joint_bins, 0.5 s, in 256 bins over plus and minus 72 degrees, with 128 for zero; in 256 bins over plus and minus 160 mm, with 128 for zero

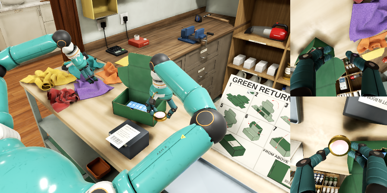R joints 148 66 -89 92 112 -94 -38, 548 -151 974, 10 1 -99, -9 100 0, 47, tips 0 -30 145, 12 37 146, -12 31 146. L joints 151 85 -88 102 104 -83 -82, 573 232 1033, 43 -14 -89, 63 75 18, 35, tips 0 27 145, 12 -25 146, -12 -25 146. Torso joints 299. Base. Camera -128 -489 1555, 71 44 -55, 51 -86 -2

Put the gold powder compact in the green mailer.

127 87 127 78 126 127 120 65 128 128 128 128 128 128 128 128 128 128 128 128 128 128 128 128 71 128 128 128 128 128 128 128 128 128 127 128 128 128
